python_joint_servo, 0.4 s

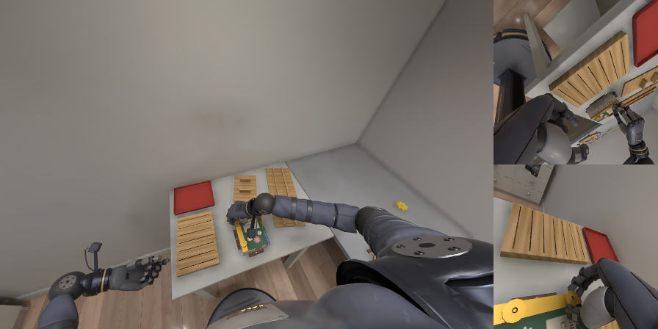R joints 25 39 -63 105 38 -46 4, 421 -80 74, -1 0 -100, 59 81 -1, 17, tips 14 30 124, 23 63 126, 6 62 125, -10 43 56, -22 42 51. L joints -13 26 8 94 90 -92 83, 345 201 151, 0 -99 17, 0 17 99, 19, tips 15 -23 124, 15 -71 125, 7 -43 74, -10 -40 66, -21 -39 59. Torso joints 910. Base. Camera 127 -26 771, 64 -21 -74, -31 -95 0
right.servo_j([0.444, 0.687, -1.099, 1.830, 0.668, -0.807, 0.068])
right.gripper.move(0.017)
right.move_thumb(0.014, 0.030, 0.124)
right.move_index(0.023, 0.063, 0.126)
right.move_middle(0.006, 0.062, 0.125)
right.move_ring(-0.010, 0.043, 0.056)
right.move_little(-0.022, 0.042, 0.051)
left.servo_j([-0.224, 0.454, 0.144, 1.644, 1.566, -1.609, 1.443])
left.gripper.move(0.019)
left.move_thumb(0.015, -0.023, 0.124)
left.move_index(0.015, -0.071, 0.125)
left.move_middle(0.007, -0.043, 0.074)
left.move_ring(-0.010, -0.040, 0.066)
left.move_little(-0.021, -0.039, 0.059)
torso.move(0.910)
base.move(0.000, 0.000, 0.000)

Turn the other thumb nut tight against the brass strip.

right.servo_j([0.174, 0.499, -0.889, 1.921, 0.048, -1.113, 0.692])
right.gripper.move(0.002)
right.move_thumb(0.017, 0.051, 0.117)
right.move_index(0.022, 0.052, 0.122)
right.move_middle(0.005, 0.054, 0.122)
right.move_ring(-0.010, 0.042, 0.056)
right.move_little(-0.021, 0.041, 0.051)
left.servo_j([-0.224, 0.454, 0.145, 1.643, 1.567, -1.609, 1.441])
left.move_little(-0.021, -0.039, 0.060)
